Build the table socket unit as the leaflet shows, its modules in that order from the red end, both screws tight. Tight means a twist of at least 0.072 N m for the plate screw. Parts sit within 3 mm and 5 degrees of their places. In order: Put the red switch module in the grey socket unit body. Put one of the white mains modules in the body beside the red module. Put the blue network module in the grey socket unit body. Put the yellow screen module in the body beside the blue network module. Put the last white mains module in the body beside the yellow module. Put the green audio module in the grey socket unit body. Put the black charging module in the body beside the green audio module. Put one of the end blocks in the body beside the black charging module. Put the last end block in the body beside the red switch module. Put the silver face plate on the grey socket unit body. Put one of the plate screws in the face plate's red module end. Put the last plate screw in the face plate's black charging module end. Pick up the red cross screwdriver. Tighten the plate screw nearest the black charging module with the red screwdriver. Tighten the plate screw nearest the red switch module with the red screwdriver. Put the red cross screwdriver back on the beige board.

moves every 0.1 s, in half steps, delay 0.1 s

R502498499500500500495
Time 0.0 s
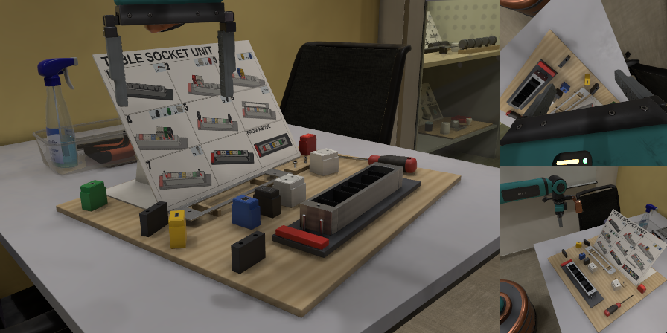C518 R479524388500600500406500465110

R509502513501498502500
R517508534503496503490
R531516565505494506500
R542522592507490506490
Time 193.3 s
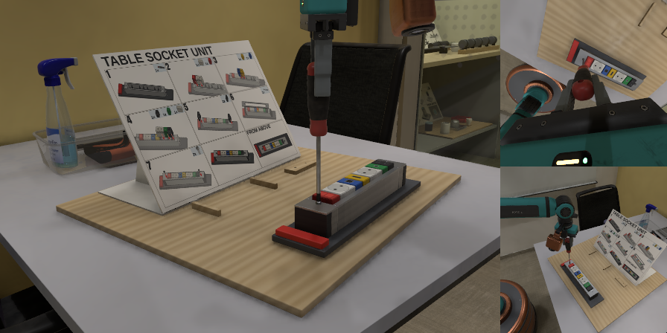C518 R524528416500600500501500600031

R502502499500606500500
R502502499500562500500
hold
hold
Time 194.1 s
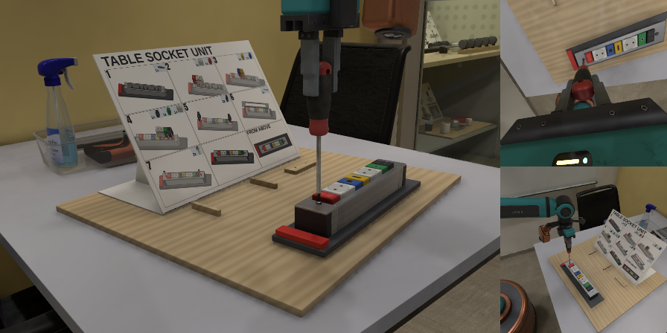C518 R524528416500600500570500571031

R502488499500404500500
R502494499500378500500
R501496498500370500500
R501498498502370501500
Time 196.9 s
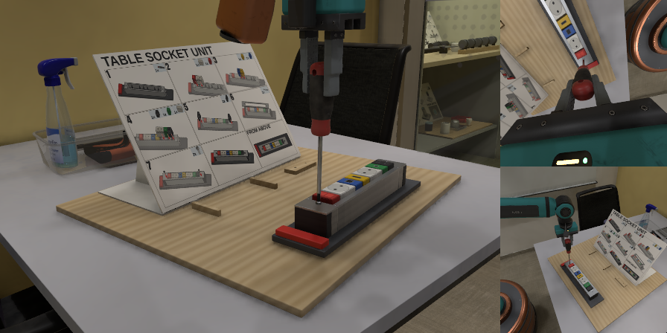C518 R524528416500600500551500414031

R501502498500632500500
R501502498500632500500
R501502498500632500500
R501502498500632500500
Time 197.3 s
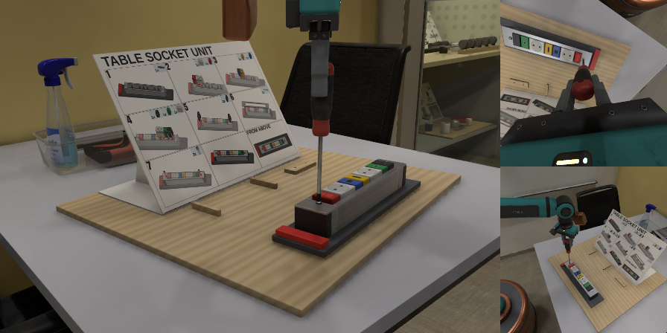C518 R524528416500600500472500404031

R501502498500632500500
R501502498500634500500
R501502498500634500500
R501502498501634498500
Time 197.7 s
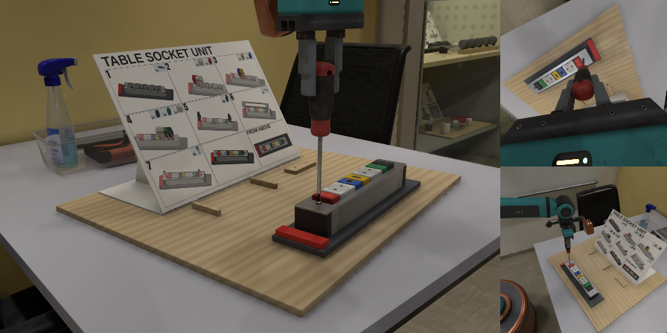C518 R524528416500600499411500454031

R501502498501616498500
R501502498500574500500
R501502498500534500500
R501502498500512500500
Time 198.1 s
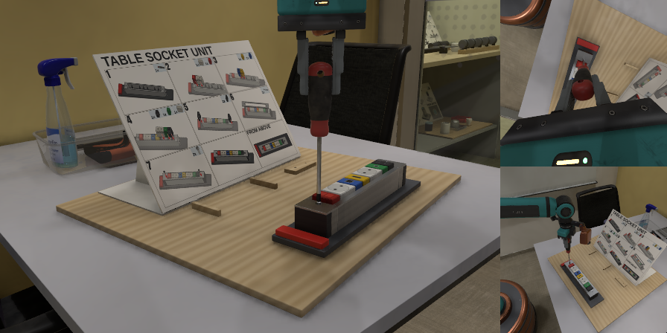C518 R523528416500600500401500512031

hold
hold
R502488499500496500500
R504474501502488501500
R508454515503484503500
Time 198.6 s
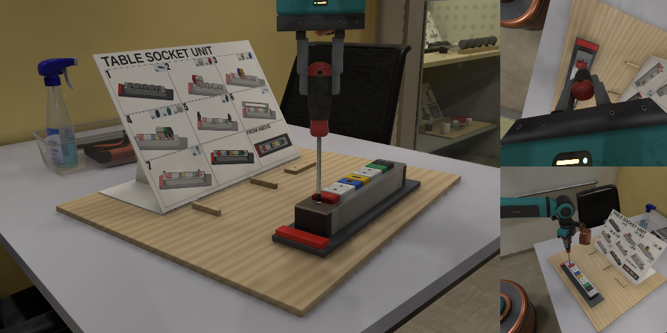C518 R523528416500600500401500514031

R516446536505482506500
R528466569506478508500
R538490597510472509500
R548508614514468510500
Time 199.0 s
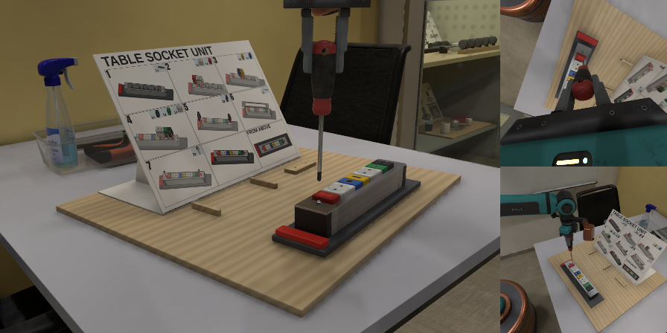C518 R526520422497600502400497503031

R548512620516466511500
R548514620517466511500
R548514620517466511500
R548514619517464511500
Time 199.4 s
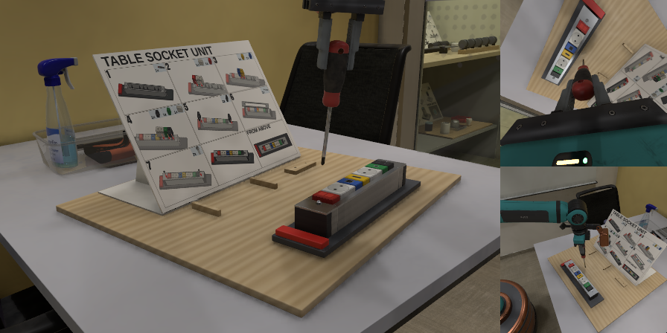C518 R533523443490599508402491482031

R548512619520464510500
R548514620521464508500
R548512620521464508500
R548514620521464506500
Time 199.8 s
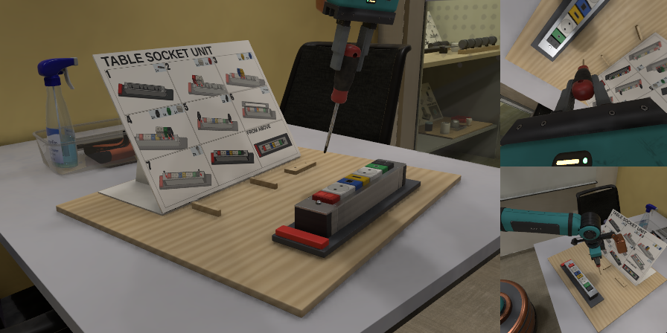C518 R542525464481597516409488460031

R548514620523464507500
R546512618524464505500
R545514617526464505500
R544522611524466503500
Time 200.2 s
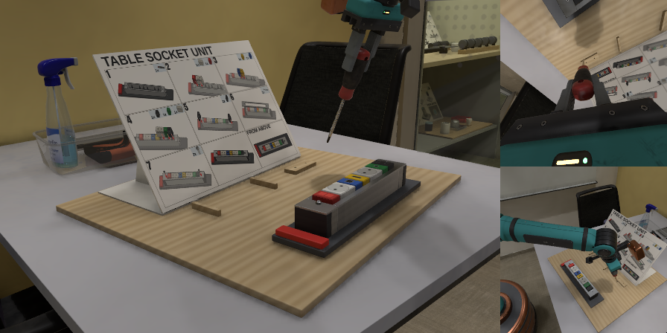C518 R550528486473594522421492439031

R540536599522470502500
R528558569516478503500
R515576536
R504574507
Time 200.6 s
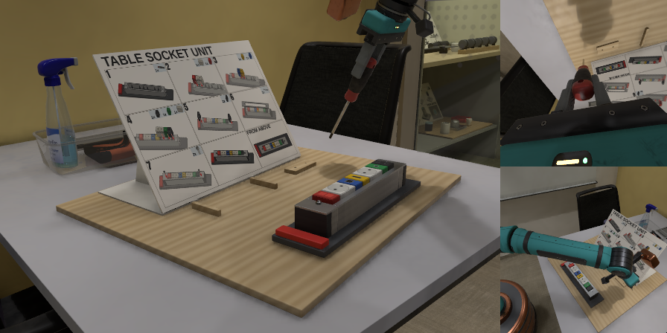C518 R557535504466590528435499424031

R506560493
R521546479
R537544465
R548550456
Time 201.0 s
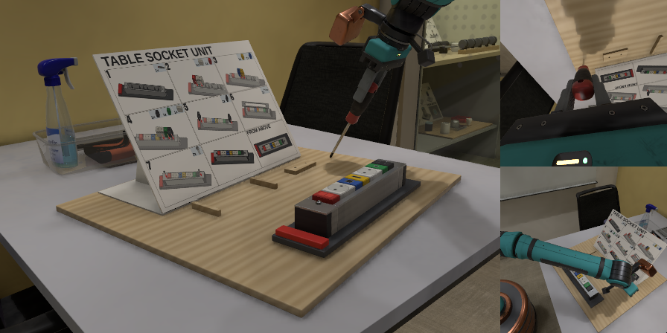C518 R559546505464589530436500423031

R548560456
R544564459
R540568462
R535570465
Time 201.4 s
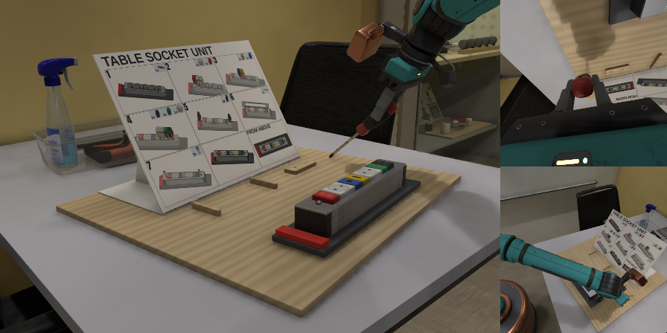C518 R567556498464588530436500423032

R530574469
R526578474
R522578482
R515568486
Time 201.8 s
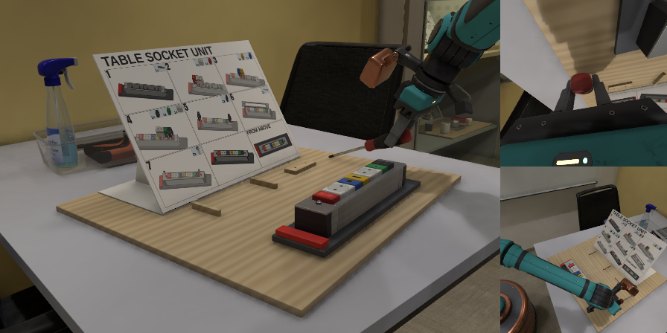C518 R573567493464588530436500423032

R510554488497500495516
R502530492
hold
R499500498
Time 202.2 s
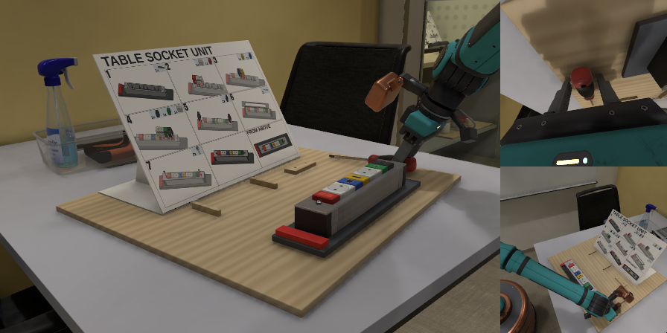C518 R575580491465589529436500423048

hold
hold
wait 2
R497496497
hold
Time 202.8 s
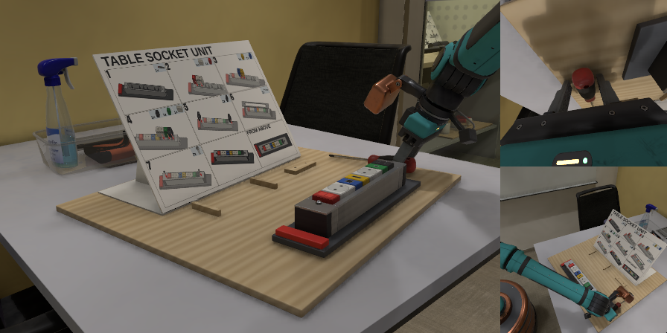C518 R575580491465589529436500423048

hold
hold
R500474500
R499450498500500500509
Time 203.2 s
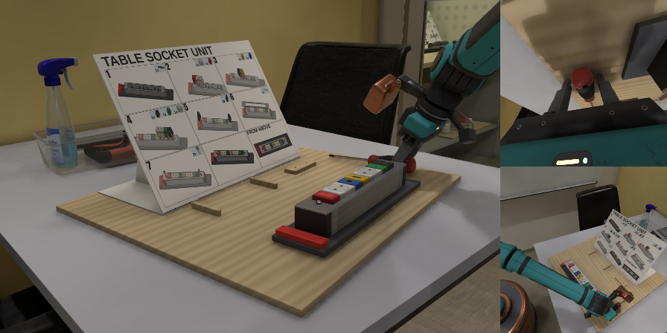C518 R575580491465589529436500423048

R500420492
R501404482500498500523
R503394470
R502392457500500500522
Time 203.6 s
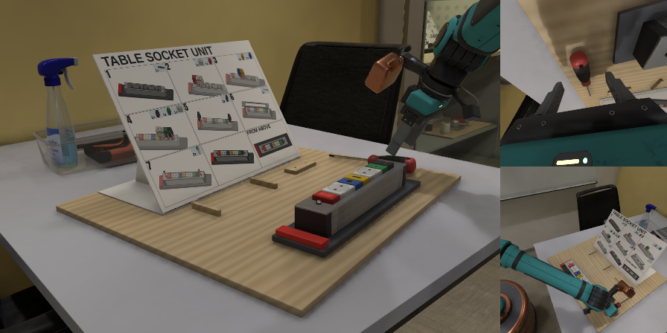C518 R575569490465589529436500423078

R502392451
R504398451500500500510
R504416459
R503438470
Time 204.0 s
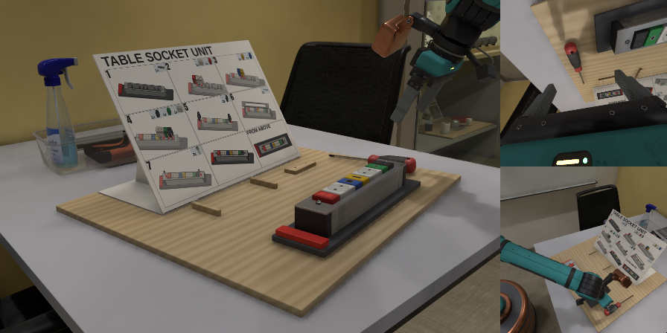C518 R576549481465589529436500423110

R499464481
hold
hold
hold
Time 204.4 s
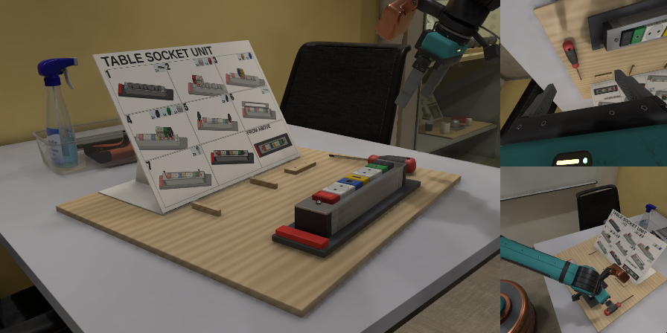C518 R576543478465589529436500423110

hold
hold
hold
hold
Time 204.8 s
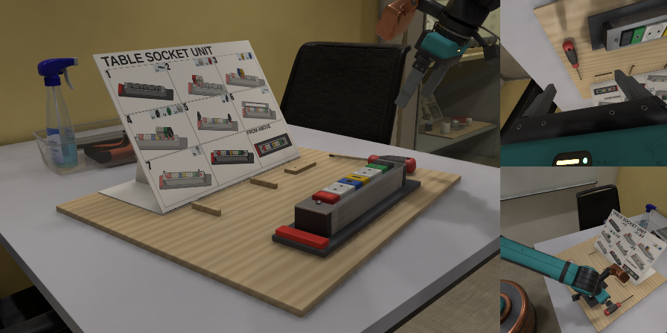C518 R576543478465589529436500423110

hold
hold
hold
hold
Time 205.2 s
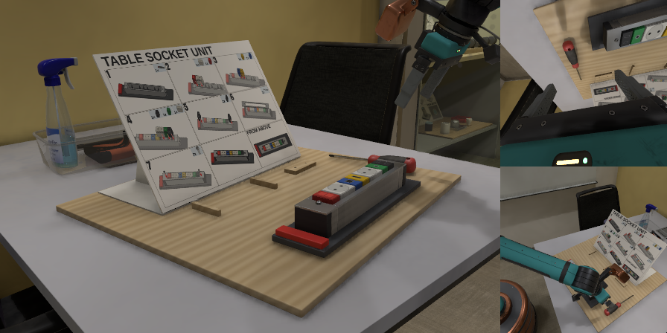C518 R576543478465589529436500423110

done
